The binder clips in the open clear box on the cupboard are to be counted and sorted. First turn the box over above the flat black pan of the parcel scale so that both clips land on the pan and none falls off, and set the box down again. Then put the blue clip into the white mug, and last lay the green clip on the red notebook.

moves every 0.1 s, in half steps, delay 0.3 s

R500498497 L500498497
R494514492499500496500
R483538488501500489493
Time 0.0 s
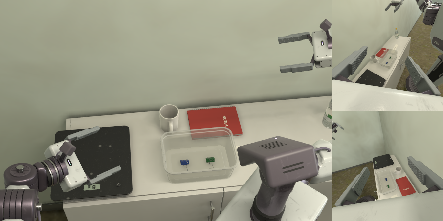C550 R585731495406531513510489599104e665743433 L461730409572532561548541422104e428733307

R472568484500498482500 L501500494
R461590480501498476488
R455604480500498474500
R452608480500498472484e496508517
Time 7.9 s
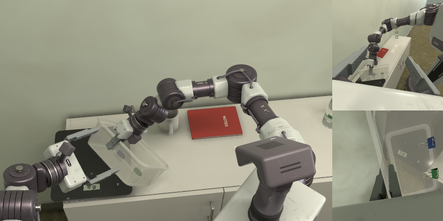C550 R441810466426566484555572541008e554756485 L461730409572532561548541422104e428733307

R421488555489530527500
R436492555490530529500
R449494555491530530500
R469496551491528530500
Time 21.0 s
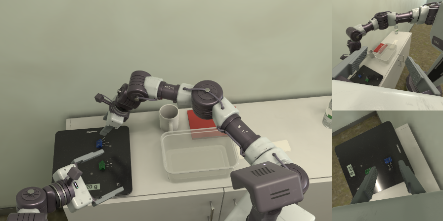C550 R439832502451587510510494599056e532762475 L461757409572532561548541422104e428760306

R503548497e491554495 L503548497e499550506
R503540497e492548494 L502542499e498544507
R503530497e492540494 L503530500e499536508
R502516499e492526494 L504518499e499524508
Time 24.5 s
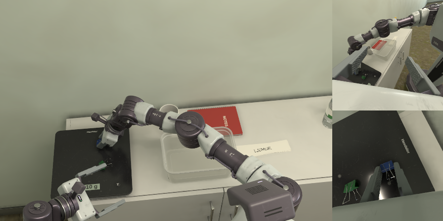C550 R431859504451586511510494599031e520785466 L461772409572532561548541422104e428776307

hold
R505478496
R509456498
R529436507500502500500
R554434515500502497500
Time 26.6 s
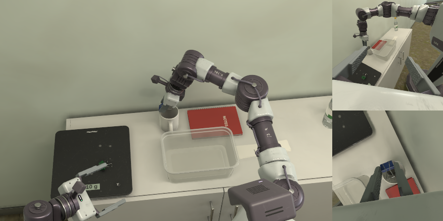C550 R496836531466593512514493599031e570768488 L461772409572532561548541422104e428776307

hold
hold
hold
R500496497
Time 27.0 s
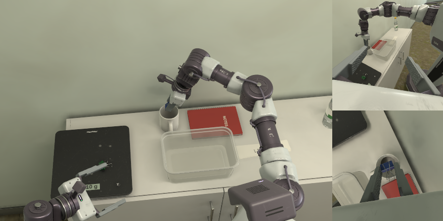C550 R500837532466593512513492599031e573768489 L461772409572532561548541422104e428776307

R497496497
R495496497
hold
hold
hold
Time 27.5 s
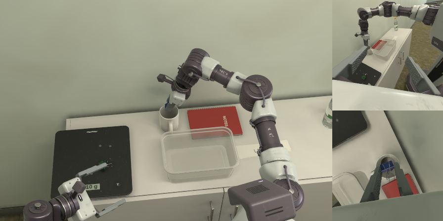C550 R499836532466593512514492599031e572768488 L461772409572532561548541422104e428776307

R504502499
R503516500
R504532502500500497500
R504538502
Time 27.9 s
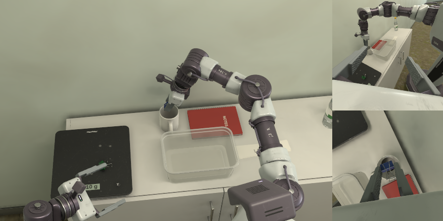C550 R499837532466593512514492599031e572768488 L461772409572532561548541422104e428776307

R503536500
R502534499
R502532496
R502530496501500502500
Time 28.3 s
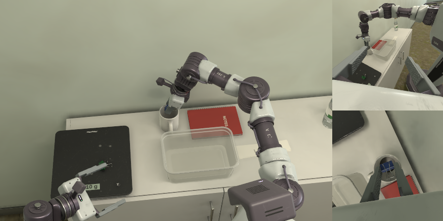C550 R499844533468594512513492599031e571772489 L461772409572532561548541422104e428776307

R503526497501500502510
R500516497500500500506
hold
R500498497500500500500
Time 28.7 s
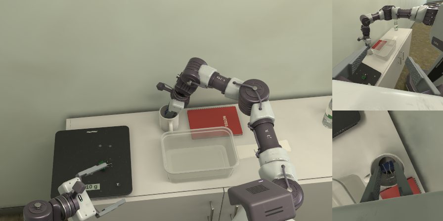C550 R499850533467594512513492599031e572775489 L461772409572532561548541422104e428776307

hold
hold
hold
R500470497
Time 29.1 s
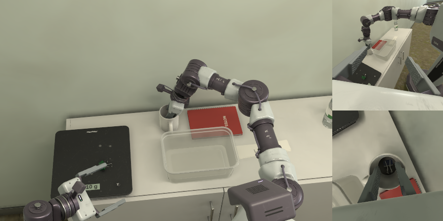C550 R499851533468594512513492599037e572776489 L461772409572532561548541422104e428776307

R499442496
R487416485498498501500
R473416468498496501503
R446438443498492501500
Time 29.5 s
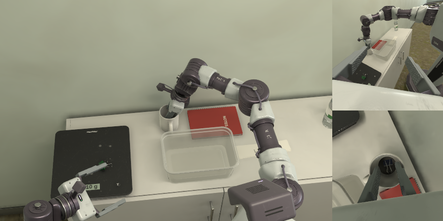C550 R499846533467594512514492599037e572773489 L461772409572532561548541422104e428776307

R425470424497488503505
R409492414495486504500
R408502413497488505504
R412508415497488505500
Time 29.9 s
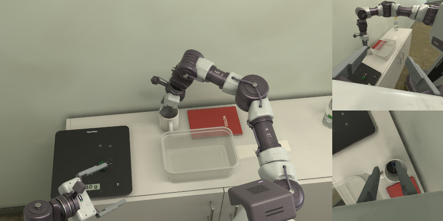C550 R490834524466593509509494599044e566767487 L461772409572532561548541422104e428776307

R413514413497486505503e438508484
R415520415495486504500e431510479
R415526415497488505500e430516477
R416530416497488505500
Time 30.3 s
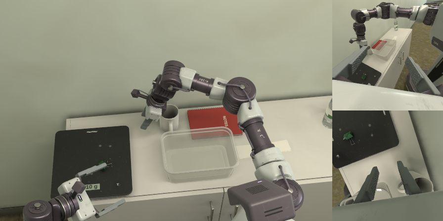C550 R471835507462593504500496600051e556768485 L461772409572532561548541422104e428776307

R417530418498488504500
R424530423498488504500
R433526434498490504500
R448522447497492503500
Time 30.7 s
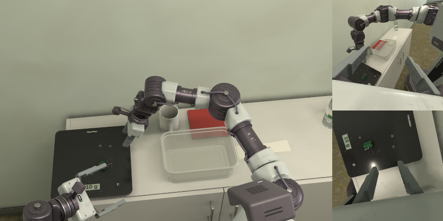C550 R454841490460592498492498600051e543771480 L461772409572532561548541422104e428776307

R461516459497494503500
R480508475
hold
hold
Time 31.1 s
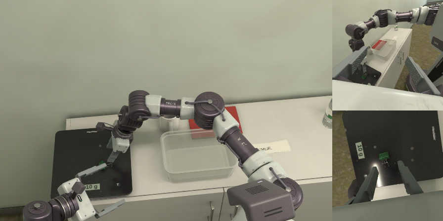C550 R442846479459591494486500599051e532774475 L461772409572532561548541422104e428776307

R504498502
hold
hold
hold
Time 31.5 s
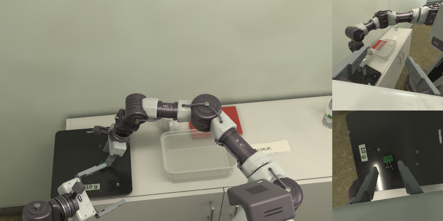C550 R441847478458591494485500599051e532775474 L461772409572532561548541422104e428776307

hold
R506498501
R507498502
hold
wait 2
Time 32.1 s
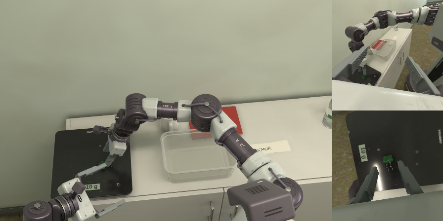C550 R441847478458591494485500599051e532775474 L461772409572532561548541422104e428776307

R493518498
R483538496
R481552495
R481548495501500502495
R485538497
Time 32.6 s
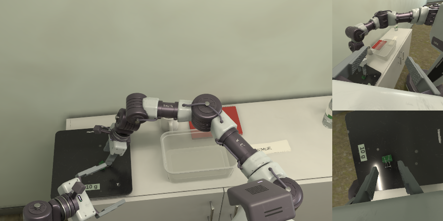C550 R441849478458591494485500599051e530777473 L461772409572532561548541422104e428776307

R490526498501500502483
R496514498
R500508497
hold
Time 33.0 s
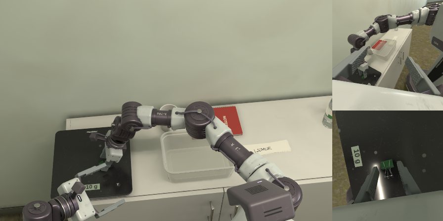C550 R436858478458591494485500599045e526782471 L461772409572532561548541422104e428776307

hold
R503498500500500500467
hold
hold
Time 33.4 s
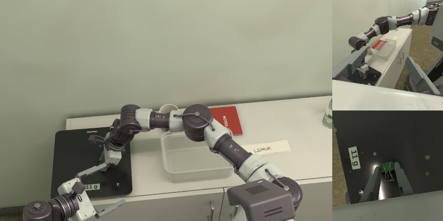C550 R436860478458591494485499599033e526783470 L461772409572532561548541422104e428776307

hold
hold
hold
R504476499
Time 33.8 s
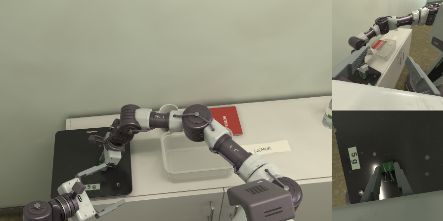C550 R436860478458591494485500599031e525783470 L461772409572532561548541422104e428776307

R508452501
R530436512498504501500
R558436527498508501500
R584446542500512500500
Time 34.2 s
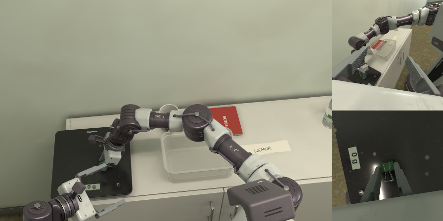C550 R436857478458591494485499599031e526780471 L461772409572532561548541422104e428776307

R597456549499516498500
R606464553499518498500
R606466553499516498500
R606470553499516498500
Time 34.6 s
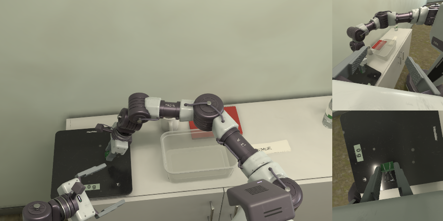C550 R447846484457590497491499600031e541775480 L461772409572532561548541422104e428776307

R606472553500516500500
R607476555500518500500
R610482555499518498500
R607488555499518498500
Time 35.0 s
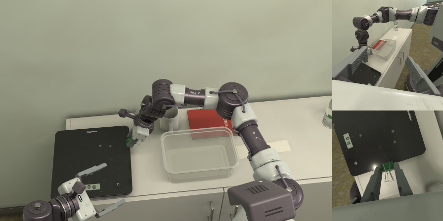C550 R467839494458591502503500600031e561773487 L461772409572532561548541422104e428776307

R608494553500518500500
R608498553500518500500e589502502
R608500553500516500500
R607502555500516500500
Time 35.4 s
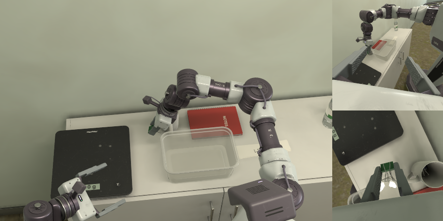C550 R489836506458591507515500599031e580773490 L461772409572532561548541422104e428776307

R608508553499518498500
R607514552499518498500
R604522552500518500500
R601530551500516500500
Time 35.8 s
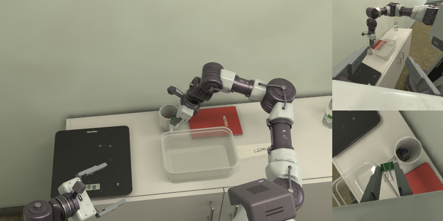C550 R510837517459590511527500596031e598775489 L461772409572532561548541422104e428776307

R600538550502516499500
R599544548502516499500
R598550547502516499500
R595550546500516500500
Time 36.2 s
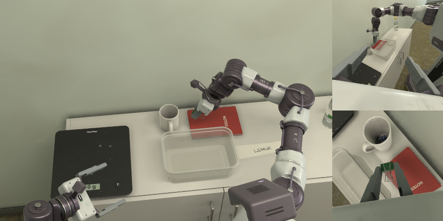C550 R530842528461591515538501593031e611779485 L461772409572532561548541422104e428776307

R590550543500516500500
R571552533501512502500
R546554522503508500500
R523546509
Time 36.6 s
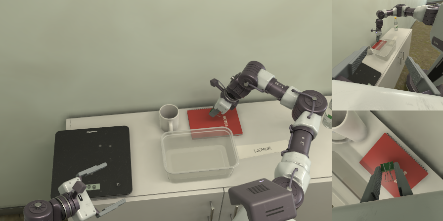C550 R550852537463591520548501588031e621783482 L461772409572533561548541422104e428776307

R507534502
R502518499
R500506497
hold
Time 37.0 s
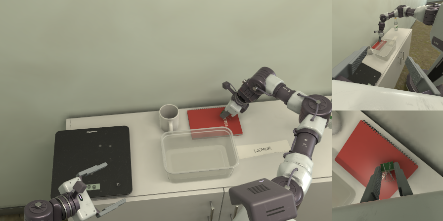C550 R558862542464591522552500585031e623785480 L461772409572533561548541422104e428776307

hold
R502498496500500500515
R502494496
R505484493
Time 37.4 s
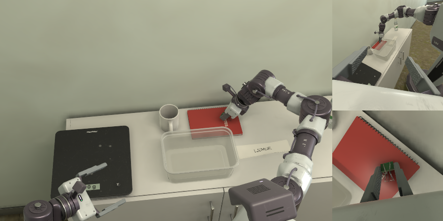C550 R558864542464591522552500585031e623785480 L461772409572533561548541422104e428776307

R509470492500500500513
R518454488
R521438485503500500505
R521420488513500503500
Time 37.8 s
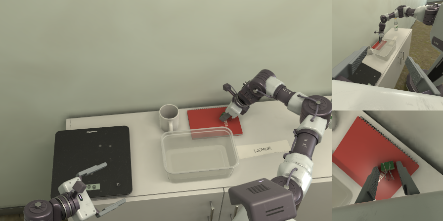C550 R559862541464591522552500585049e624785480 L461772409572533561548541422104e428776307

R519412492520500502505
R515412496524500504500
R509418498524500504500
R507434499521500504500
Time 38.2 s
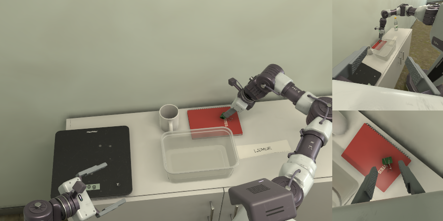C550 R563848539463588529552494585058e632783475 L461772409572532561548541422104e428776307

R506448498517500502500
R504470499511500501500
R502486499506500501503
hold
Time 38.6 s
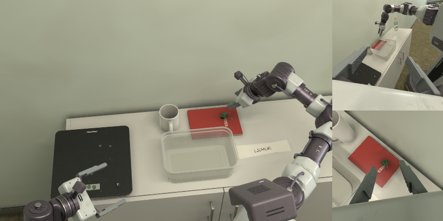C550 R565834539461582541552483583059e637783471 L461772409572532561548541422104e428776307

hold
hold
hold
hold
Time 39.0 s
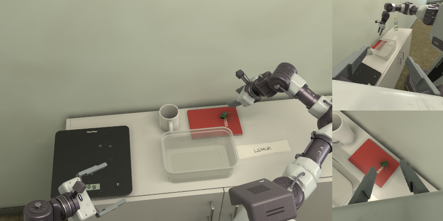C550 R565833539461581543552481583062e638783471 L461772409572533561548541422104e428776307

hold
hold
R496496495
hold
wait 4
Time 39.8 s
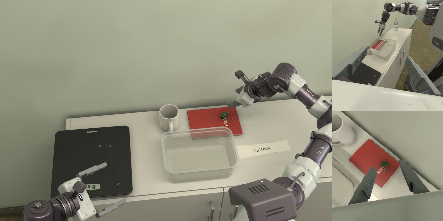C550 R565833539461581543552481583062e638783471 L461772409572533561548541422104e428776307

hold
hold
hold
hold
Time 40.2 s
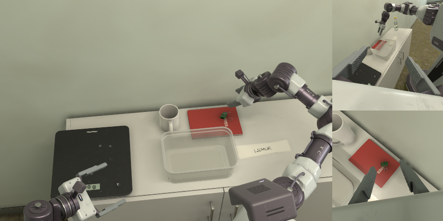C550 R565833539461581543552481583062e638783471 L461772409572533561548541422104e428776307

hold
hold
